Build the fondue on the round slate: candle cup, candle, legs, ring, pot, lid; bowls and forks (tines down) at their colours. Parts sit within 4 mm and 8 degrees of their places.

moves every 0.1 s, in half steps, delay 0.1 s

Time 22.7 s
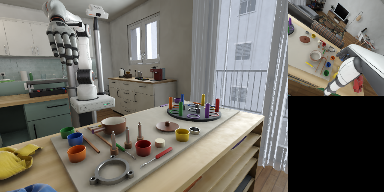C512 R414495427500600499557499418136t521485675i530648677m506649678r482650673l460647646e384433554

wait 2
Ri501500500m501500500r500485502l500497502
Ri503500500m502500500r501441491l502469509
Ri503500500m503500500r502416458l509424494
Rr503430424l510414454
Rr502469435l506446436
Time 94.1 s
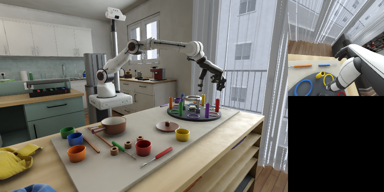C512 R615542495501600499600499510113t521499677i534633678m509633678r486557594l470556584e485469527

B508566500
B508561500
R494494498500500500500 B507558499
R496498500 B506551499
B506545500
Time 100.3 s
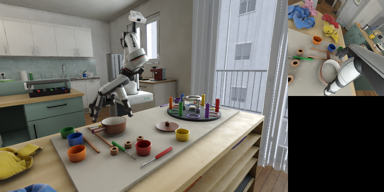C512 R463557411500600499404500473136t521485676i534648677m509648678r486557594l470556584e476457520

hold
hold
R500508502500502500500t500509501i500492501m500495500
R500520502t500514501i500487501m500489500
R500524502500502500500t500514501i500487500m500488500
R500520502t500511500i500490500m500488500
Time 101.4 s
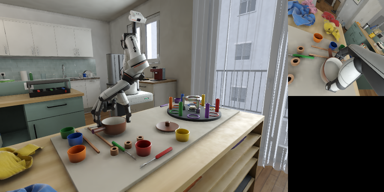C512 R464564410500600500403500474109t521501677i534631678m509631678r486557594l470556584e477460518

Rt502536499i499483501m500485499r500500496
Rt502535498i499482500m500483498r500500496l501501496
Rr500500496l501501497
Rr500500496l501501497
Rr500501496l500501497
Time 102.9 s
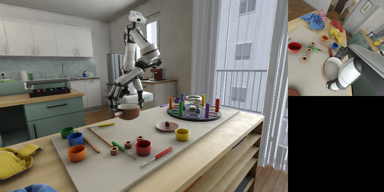C512 R483549422500600499411499455105t521504677i534631678m509631678r486560580l469559572e480448532

R585476553502468500500
R585478551500468500500
R585478553500466498500
R585476553502464498500
R583476551502464498500
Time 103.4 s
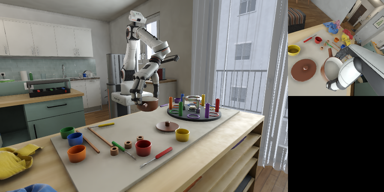C512 R506544436500600499429499430105t521505677i534631678m509631678r486561579l469559572e482441546

R585478551502462498500
R585478553500462498500
R583476553500464498500
R583476553502464498500
R583478551502464498500
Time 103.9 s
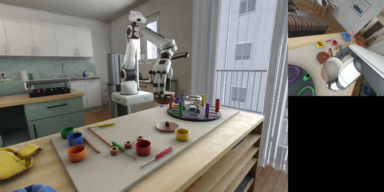C512 R530538449499600499457499410105t521505677i534631678m509631678r486561579l469559572e482437557

R585478551500466498500
R585476551500466498500
R583478551502468496500
R585480551502470496500
R585482551500472498500
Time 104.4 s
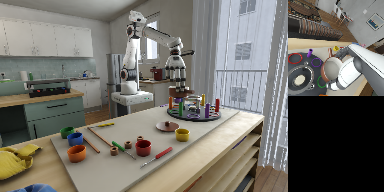C512 R554534463500600499488499401105t521505677i534631678m509631678r486561579l469559572e482435564

R583486551500476498500
R578494548502478498500
R566504540502482498500
R551512529500488496500
R527518517500494496500
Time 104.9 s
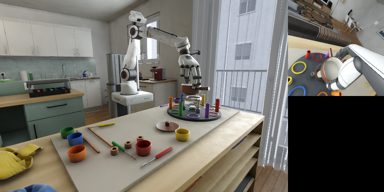C512 R575533475499600499508499400105t521505677i534631678m509631678r486561579l469559572e487436565

R512518509
R502510502
hold
hold
hold
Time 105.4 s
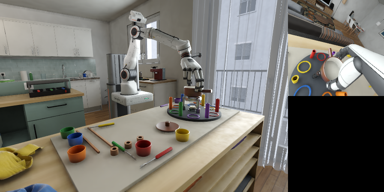C512 R578537477500600499510499401105t521505677i534631678m509631678r486561579l469559572e490437564

hold
hold
R494496500
hold
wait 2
R498496500500498500500
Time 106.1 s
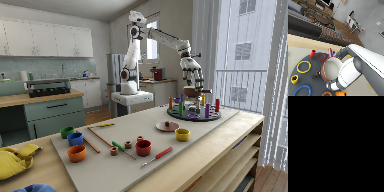C512 R577537477501600500510499401105t521505677i534631678m509631678r486561579l469559572e489437564

R500498500498494498500
R500502500498494498500
R498504500
R498504500500498498500
R498504500
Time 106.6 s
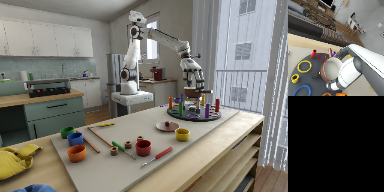C512 R578538476501600499513499401105t521505677i534631678m509631678r486561579l469559572e489437564

R496504500
R496506500
R498504502
hold
hold
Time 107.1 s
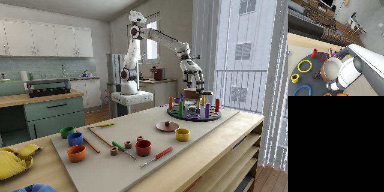C512 R578541476502600499514499401105t521505677i534631678m509631678r486561579l469559572e490437564

hold
R496498500t501517501i499491501m500491500
Rt499500500i500500501m500499500
Rt500499500i500501500m500501500
R498496502t500499500i500502500m500502500
Rt500499500i500502500m500502500
R498494502t500498500i500502500m500503500
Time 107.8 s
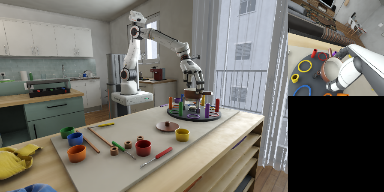C512 R578540476502600499514499401110t521502677i534633678m509633678r486561579l469559572e490437564

R496482500t500490500i500508500m500508500r500497504l500498504
R496468500t501488500i499511500m500510500r500496505
R496462500i499507500r500497510l501498508
R498466502l501499506
R498480502i500499500r500499505
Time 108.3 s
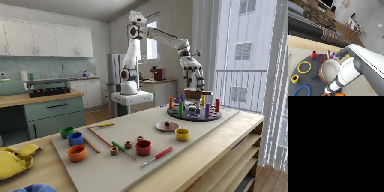C512 R578534476502600499514499401134t521489677i534644678m509644678r486557588l469557579e488436565

Rr500500503l500500502
R498498500r500500503l500500502
Rl500500502
R496496500t500503500i500498500m500498500r500500502l501499503
R490482493t500508500i500492500m500492500l501499502
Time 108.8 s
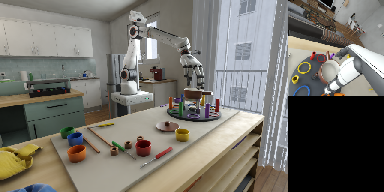C512 R578533476502600499514499401134t522489677i534643678m509644678r486557593l469556583e487436565

R481470481t500512500i500489500m500488500
R460474458500502500500t500511500i500490500m500488500
R443492435t499511500i500490500m500488500
R428510418t499511500i500490500m500488500
R424524414500502500500t500511500i500490500m500488500
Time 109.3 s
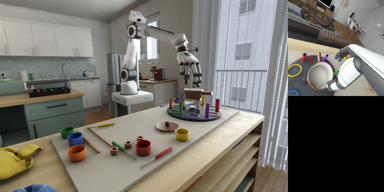C512 R569529465502600499513499401100t521505677i534627679m509627678r486557594l470555585e485436564

R421534412t500510500i500490500m500488500
R421538412t500509500i500490500m500488500
R423540412498502502500t500509500i500489500m500488500
R423544412498504502500t500509500i500488500m500488500
R424546414t500509500i500487500m500494500
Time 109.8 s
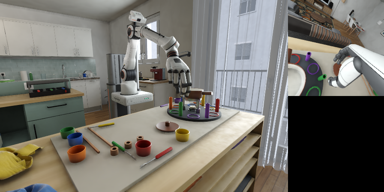C512 R548539442501600500512500401067t521521677i534610679m509607678r486557594l470555585e484438554

R426550416t500510500i500494500m500495500
R434556426496504500500t500499500m500499500
R441560435t501506499i500495499m500493499r500500498l500500499
R455558452t500502500i500497500m500498500r499500500l500501500
R472550468t500505500i500498500l500501500
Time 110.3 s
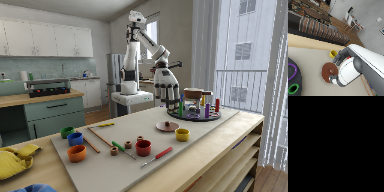C512 R530554421501600500510500400048t522530676i534599678m509599678r486557593l470555584e484444539

R487540485t500504500i500498500m500499500l501500500
R494528496t501514497i499493498m500493498r500501497l501500497
R498514500t500501500i500500499m500501500r501500500l500499500
Ri500503500m500503500
R500498502m500504501r500500502
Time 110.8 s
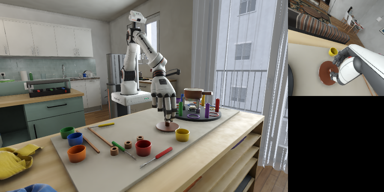C512 R528562418501600499510499400036t522538676i533596677m509596677r486557592l470555583e484448534

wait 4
R500498502
hold
hold
hold
R498510504502500500500t500507500i500496500m500495500
R498520504t500513500i500490500m500489500
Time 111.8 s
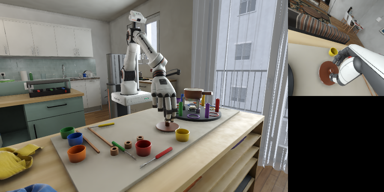C512 R528562418500600499510499400043t521534677i533599678m509599678r486557594l469555584e484448534

R498524504500502500500t500513500i500489500m500488500
R500522504t500511500i500489500m500488500
R500516502t500501500i500499500m500499500
R498512502t500505498i500498499m500498499r500500498l501501498
Rt501506497r500500496l501501497
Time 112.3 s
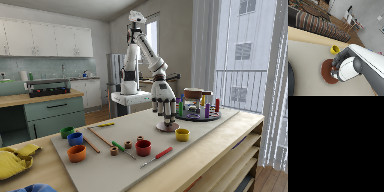C512 R528568418500600500509500400017t521547677i533587678m509586678r486557594l469555584e485450532

Rt501508498i500496500m500496499r500500496l501501496
R500498500i499496500m499496499r500500496l501501496
Rt500507498i499496499r500500496l501501497
Rt501509498i499496499m500495499r500501496l501501497
Rr500501496l500501497
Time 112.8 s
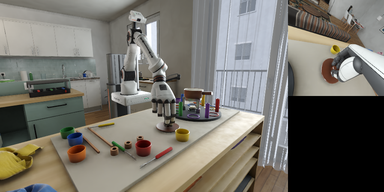C512 R528569418500600499509499400013t521550676i533586678m508584677r486557587l470557579e486450531

Rm500496498r500501496l500501497
Rr500501496l500501497
Ri499495498r499501496l500501497
hold
R498496502r499502498l500501498
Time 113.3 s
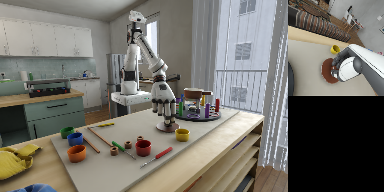C512 R528569418500600499509499400013t522551676i533586678m509584677r486559581l469559574e486450531

R498480502
R500460502500498500500
R502434504500496500500t500510497m500495498r500501499
R506420508500494500500t500511496i499494498r500501499
R519406523500490500500t500513496i499493498m500494498
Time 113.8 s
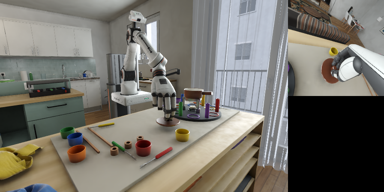C512 R528559419500600500510500401013t522551676i533586678m509584677r486560580l469560572e484448534

R534400542500488500500
R549406559502486500500
R560420573502484500500
R568438582502482500500
R573450588502482500500
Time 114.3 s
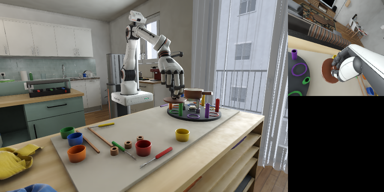C512 R540536433500600499523499403012t521551676i533586678m509584678r486561579l469560572e481440549

R577460594502480500500
R579466596502480500500
R577470594502482500500
R577474594502484498500
R573480590504486498500
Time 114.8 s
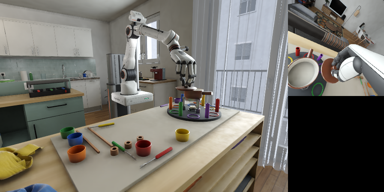C512 R561527457499600498539499408012t521551676i533586678m509584678r486561579l469560572e480435562

R570488586504488498500
R556500569502490498500
R541510552502494500500
R524518533502496500500
R511520517
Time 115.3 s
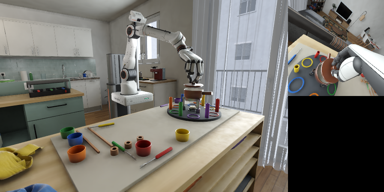C512 R577526475499600499547500412012t521551676i533585678m509584678r486561579l469560572e481434567

R502512506
hold
hold
R498496500500500498500
hold
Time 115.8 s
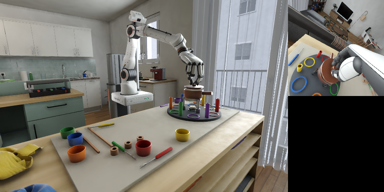C512 R578529477500600500547500412012t521551676i533585678m509584678r486561579l469560572e482435567

R496500502
R496502504498500500500
R496504504t502512497m500493497
R496506504498500500500
R496508502
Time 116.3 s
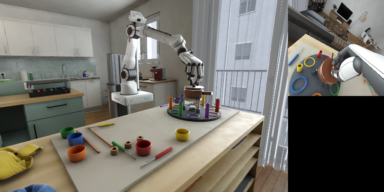C512 R578530477500600499547499412013t521551676i533586678m509584678r486561579l469560572e482435567

R498506500
R498506500
R498506502
R498504502
hold
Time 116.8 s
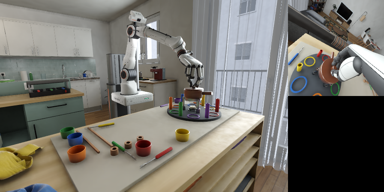C512 R578533477500600499547499412013t522551676i533586678m509584678r486561579l469560572e482435567

hold
Rt500509497i499494498m499495498
Rt500503499i500498499m500498499
Rt500499500i500501500m500501500
R498494502t500499500i500502500
R498480502t500498500i500502500m500502500
R494466500t500498500i500502500m500502500
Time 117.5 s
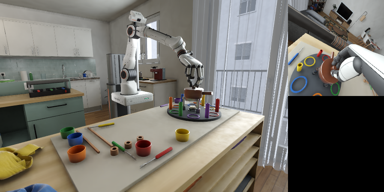C512 R578532477500600499547499412016t522549676i534588678m509586678r486561579l469560572e482435567

R483466489500502500500t500493500i500505500m500506500r500499502l500499502
R467478474500504498500t500488500i500511500m500511500r500496505
R444494453500508498500t500484500i500515500m500515500r500497509l501497507
R423506436500512498500t500482500i500517500m500517500r500499506l501498504
R412514427500514498500t500482500i500517500m500517500r500500504l501498507
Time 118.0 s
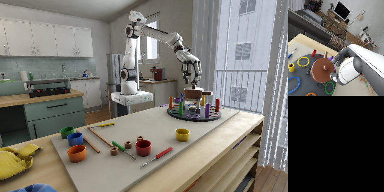C512 R569527470501600499543498410045t522534676i534601678m509600678r486557586l469557577e479434567

R408518425500516498500t500485500i500514500m500514500r500500503l501499506
R406520423498518498500i500507500
R406520421498520496500r500500503
R406520423498522496500r500500503l500500501
R406520423498522498500r500500503
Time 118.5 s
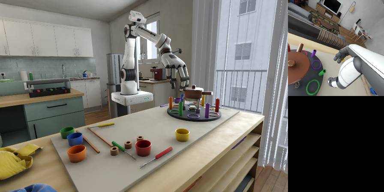C512 R544532449505600499528498404078t521517676i534617678m509616678r486557591l470556584e477434563

R406520421498524498500
R406520421498524498500
R404520421498526498500
R406520421498526498500
R408520423498526496500
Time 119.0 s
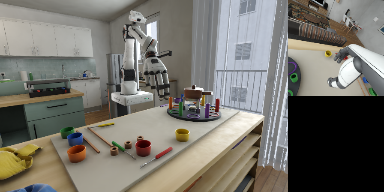C512 R519538427508600498506498400079t521516676i534617678m509616678r486557594l469556584e475437553

R406520423498526496500
R406518423496526498500
R408520423496526498500
R406520421498526498500
R408520423498524498500
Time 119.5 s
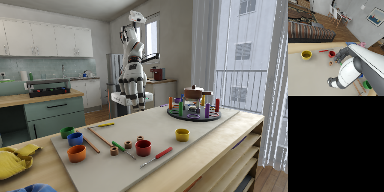C512 R495544406512599496482498402079t521516676i534617678m509616678r486557594l469556584e472443538

R406520421496524498500
R408520421496524498500
R408518423498522498500
R410520423498520498500
R410522423496520498500
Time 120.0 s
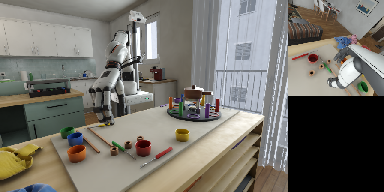C512 R469549385514599494462500407079t521516676i534617678m509616678r486557594l469556584e467455521

R412524425496520500500
R418526430498516500500
R423530434498514500500
R439532447496512500500
R458528462496508500500
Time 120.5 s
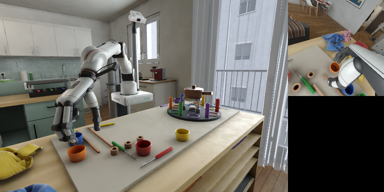C512 R446557365515599492449501414079t521516676i534617678m509616678r486557594l469556584e458476505

R477524479
R489522489496502502500
R496512496
hold
hold
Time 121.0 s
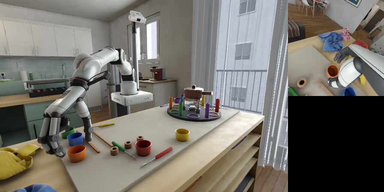C512 R441563361515598490447500415079t521516676i534617678m509616678r486557594l469556584e456487500

hold
hold
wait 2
R502496504
hold
hold
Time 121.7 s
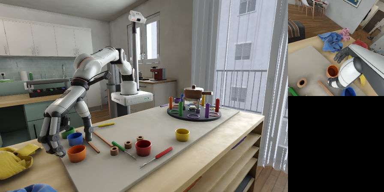C512 R441563361515598490446499416079t521516676i534617678m509616678r486557594l469556584e456486500

R502498502
hold
R502504504t500506500i500494500m500494500
R500514506t500512500i500489500m500489500
R500522508t500512500i500488500m500488500
R500522506t500510500i500489500m500494500
